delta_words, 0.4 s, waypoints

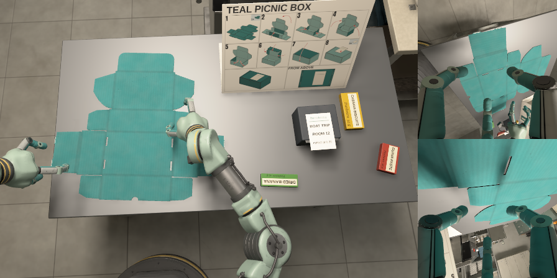R -75 945 315, -25 78 57, -79 -51 34, 79, tips 0 -48 147, 41 24 147, -41 23 147. L -437 854 157, 18 94 29, -34 -21 92, 80, tips 0 48 147, 42 -24 146, -42 -24 146. Base. Camera 1016, 0 97 25, 100 0 0

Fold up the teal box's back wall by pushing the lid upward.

R right 0 tipaway 0 open 1t500501500i501500500m499500500 L right 16 down 27 away 49 tipnear 3 ccw 26 tipright 13 open 1t500500500i500500500m500500500 B500500500
